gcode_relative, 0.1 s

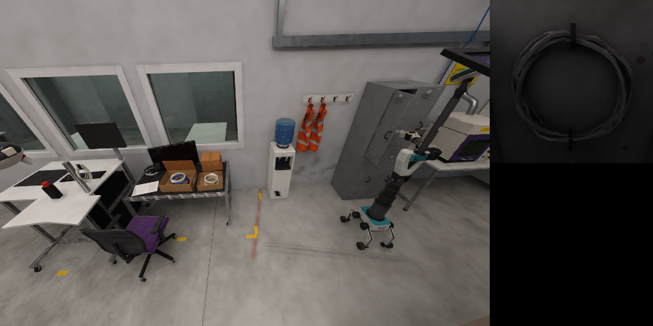R 740 -194 968, 0 0 -100, 49 87 0, 175, tips 0 -111 191, 96 56 191, -96 56 191. Base. Camera -1254 1696 2180, 82 -3 -57, -5 -100 -2

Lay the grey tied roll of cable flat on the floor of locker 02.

G91 G1 X-8.6 Y0.3 Z9.7
